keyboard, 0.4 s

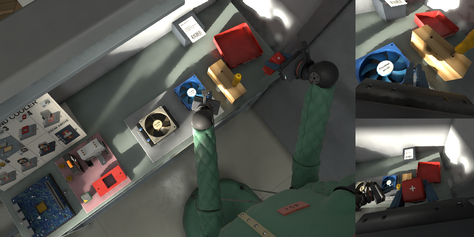R 357 1023 461, -50 67 55, 74 1 67, 42. L 142 1271 409, 19 65 74, 97 0 -25, 8. Base. Camera 2135, 0 97 23, 100 0 0

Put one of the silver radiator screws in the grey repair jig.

R> x10 L> d1 f5 z12
